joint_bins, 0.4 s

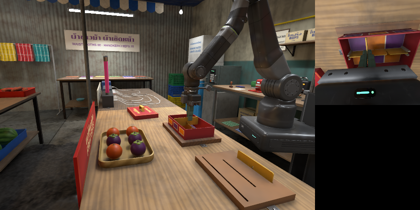R joints -12 36 105 0 38 -8, 465 18 64, 0 0 -100, -35 94 0, 2. Torso joints 444. Base. Camera 569 815 316, 6 -97 -24, -100 -7 1

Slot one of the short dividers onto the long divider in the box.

128 139 130 128 116 128 0 128 128 128 128
